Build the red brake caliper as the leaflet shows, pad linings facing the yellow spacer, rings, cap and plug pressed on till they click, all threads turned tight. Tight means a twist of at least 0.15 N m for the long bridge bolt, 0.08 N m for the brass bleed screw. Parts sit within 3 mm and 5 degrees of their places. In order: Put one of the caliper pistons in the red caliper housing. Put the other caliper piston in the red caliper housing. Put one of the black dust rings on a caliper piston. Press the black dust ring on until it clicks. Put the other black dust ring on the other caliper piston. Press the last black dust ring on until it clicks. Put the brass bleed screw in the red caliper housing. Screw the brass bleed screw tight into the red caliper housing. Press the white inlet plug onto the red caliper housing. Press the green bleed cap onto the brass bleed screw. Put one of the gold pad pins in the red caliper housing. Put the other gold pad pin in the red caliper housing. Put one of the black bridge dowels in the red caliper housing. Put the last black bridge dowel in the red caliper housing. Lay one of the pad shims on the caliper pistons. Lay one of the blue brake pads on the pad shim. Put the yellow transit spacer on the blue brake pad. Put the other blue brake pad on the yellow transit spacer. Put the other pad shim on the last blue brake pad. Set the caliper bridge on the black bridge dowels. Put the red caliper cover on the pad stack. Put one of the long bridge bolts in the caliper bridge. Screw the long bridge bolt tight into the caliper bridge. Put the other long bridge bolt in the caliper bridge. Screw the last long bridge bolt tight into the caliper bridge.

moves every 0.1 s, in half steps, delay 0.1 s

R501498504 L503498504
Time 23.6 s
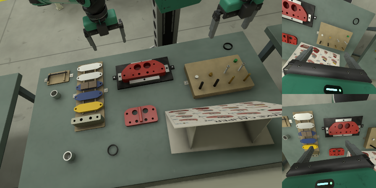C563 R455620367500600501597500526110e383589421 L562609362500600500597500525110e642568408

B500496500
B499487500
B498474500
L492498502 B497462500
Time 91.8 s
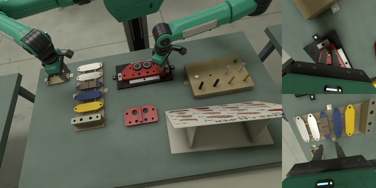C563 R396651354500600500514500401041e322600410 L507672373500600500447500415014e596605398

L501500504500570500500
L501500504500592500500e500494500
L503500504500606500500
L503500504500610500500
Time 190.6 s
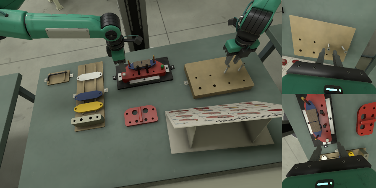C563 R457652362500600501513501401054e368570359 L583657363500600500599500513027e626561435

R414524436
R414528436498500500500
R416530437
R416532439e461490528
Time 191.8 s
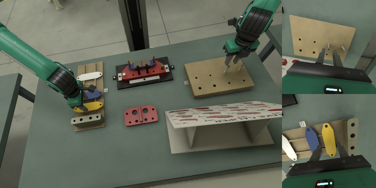C563 R413674328500600500513500401054e347570374 L583657363500600500599500513027e626561435

hold
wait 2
R500498502
hold
R503498504
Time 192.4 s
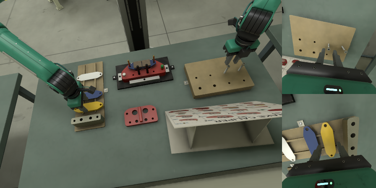C563 R413675327500600500513500401054e348571374 L583657363500600500599500513027e626561435

hold
hold
hold
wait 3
R500506502
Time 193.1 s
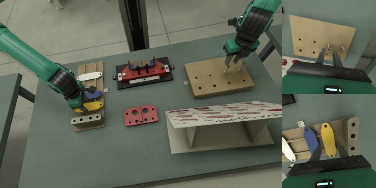C563 R413675327500600500513500401054e348571374 L583657363500600500599500513027e626561435

R500514500500498498500
R498524500
R498530502
R498526502
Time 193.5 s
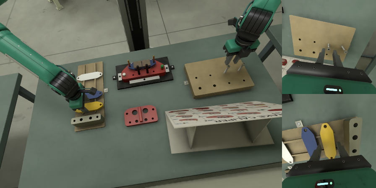C563 R413679327501600500514500401054e349573373 L583657363500600500599500513027e626561435

R500514502
R500506502
hold
hold
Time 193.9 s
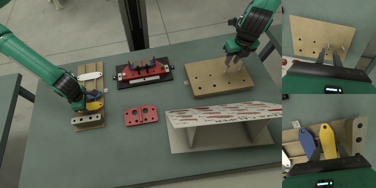C563 R413682327501600500514500401054e350575373 L583657363500600500599500513027e626561435

R500498502500500500476
hold
hold
hold
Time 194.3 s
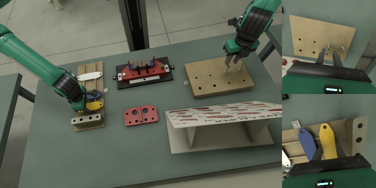C563 R413682327501600500514500401043e350575373 L583657363500600500599500513027e626561435

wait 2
R500482502
R500466502
R505454505
R513448514
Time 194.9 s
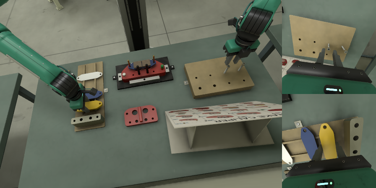C563 R413678327501600500514500401043e349573373 L583657363500600500599500513027e626561435

R535444530
R557444548e510482488
R573446557
R577452560
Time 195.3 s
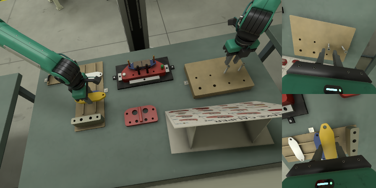C563 R422666335501600500514500401043e348569374 L583657363500600500599500513027e626561435

R581456565
R580458563
R580462563e544498465
R581466565e557500460
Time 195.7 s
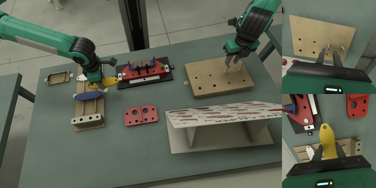C563 R442656350501600500514500401043e356568367 L583657363500600500599500513027e626561435

R581468567e563502459
R583470567
R585474566500500500500
R585478566
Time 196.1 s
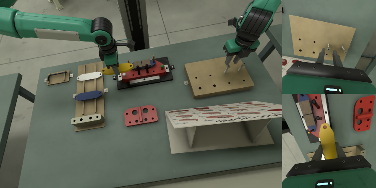C563 R460650364500600500514500401043e370569358 L583657363500600500599500513027e626561435

R583486567
R581496567
R571512559e587524476
R554524546
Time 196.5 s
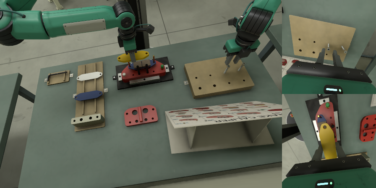C563 R475649376500600500514500401043e385573352 L583657363500600500599500513027e626561435

R530526527
R509524513
R499514504
hold
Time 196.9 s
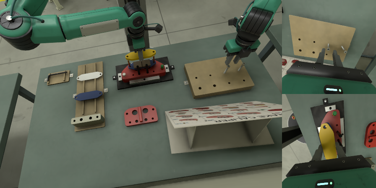C563 R481654381500600500514500401043e396578351 L583657363500600500599500513027e626561435

R498498500
hold
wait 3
R496498501
hold
